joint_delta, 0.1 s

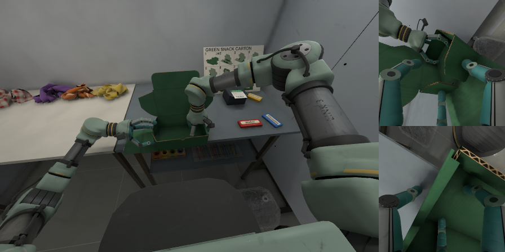R joints 107 19 -124 93 -96 76 134, 519 -109 819, 0 -5 -100, 0 100 -5, 93, tips 0 -52 147, 48 28 146, -48 28 146. L joints 38 37 -32 87 -85 83 146, 513 103 862, 1 -97 -23, -87 10 -49, 90, tips 0 53 146, 46 -26 147, -46 -27 147. Torso joints 266. Base. Head -8 46. Camera 103 -10 1303, 69 -10 -72, -14 -99 0

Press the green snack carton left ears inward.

R491490489500489497515504t500500500i505506501m502498501 L507450477524464445566507t500505500i505497500m496498500 B500500500
